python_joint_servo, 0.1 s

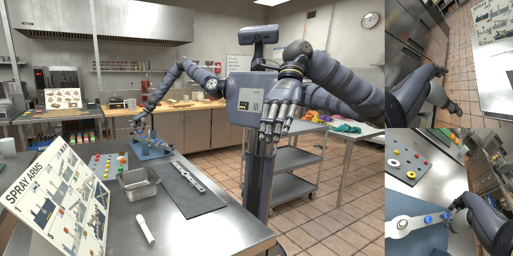R joints 29 121 -88 99 64 -2 62, 230 -710 1008, 0 0 -100, 75 -66 -1, 6, tips 16 31 124, 16 60 125, 7 45 63, -10 43 56, -22 42 51. L joints 81 49 -53 107 63 -97 47, 563 237 1246, 0 0 -100, -100 0 0, 96, tips 15 12 123, 21 -106 124, 4 -106 125, -13 -107 122, -28 -104 102. Torso joints 807. Base. Camera 1100 383 1392, -77 -58 -26, -60 80 1
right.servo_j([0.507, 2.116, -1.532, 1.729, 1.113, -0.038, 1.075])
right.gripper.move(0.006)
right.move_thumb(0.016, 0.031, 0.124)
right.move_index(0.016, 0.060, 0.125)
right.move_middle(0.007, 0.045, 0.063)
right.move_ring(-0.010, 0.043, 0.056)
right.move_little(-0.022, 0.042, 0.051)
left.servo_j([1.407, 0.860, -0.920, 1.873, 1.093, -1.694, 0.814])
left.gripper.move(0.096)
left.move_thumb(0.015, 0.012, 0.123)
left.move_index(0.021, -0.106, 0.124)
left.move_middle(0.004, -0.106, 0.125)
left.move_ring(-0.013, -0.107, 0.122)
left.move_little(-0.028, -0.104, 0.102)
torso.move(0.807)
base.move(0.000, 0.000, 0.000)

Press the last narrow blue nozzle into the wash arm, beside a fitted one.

right.servo_j([0.523, 2.103, -1.539, 1.720, 1.106, -0.048, 1.073])
right.gripper.move(0.000)
right.move_thumb(0.017, 0.045, 0.119)
right.move_index(0.018, 0.047, 0.120)
right.move_ring(-0.010, 0.044, 0.055)
right.move_little(-0.021, 0.042, 0.051)
